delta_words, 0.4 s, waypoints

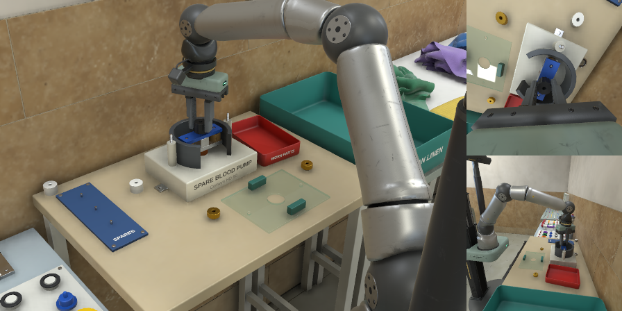R -63 588 1104, 0 100 0, -92 0 39, 27. Camera 710, 1 52 86, 100 -1 0

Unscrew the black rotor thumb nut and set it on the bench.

R up 5 ccw 12 close 27
